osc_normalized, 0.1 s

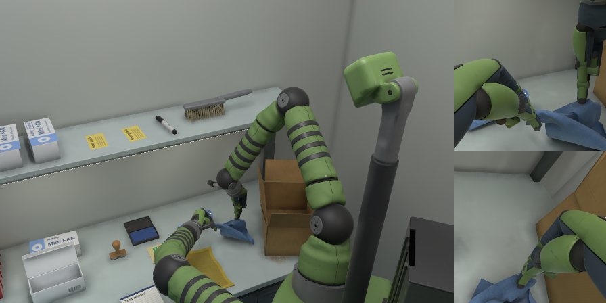R 440 -544 94, -6 9 -99, -18 -98 -8, 0, tips 17 29 146, 16 44 144, 6 36 68. L 511 -464 75, -30 -56 -77, -55 76 -34, 0, tips 16 -39 145, 14 -53 145, 7 -33 71. Camera 14 813 1283, 28 -80 -53, -94 -34 1

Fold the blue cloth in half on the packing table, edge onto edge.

[-0.012, -0.034, 0.076, -0.010, 0.021, 0.047, 1.00, 0.000, 0.000, 0.000, 0.000, 0.000, 0.000, 0.000, 0.000, 0.000, 0.018, -0.055, 0.089, -0.009, -0.014, 0.043, 1.00, 0.000, 0.000, 0.000, 0.000, 0.000, 0.000, 0.000, 0.000, 0.000]
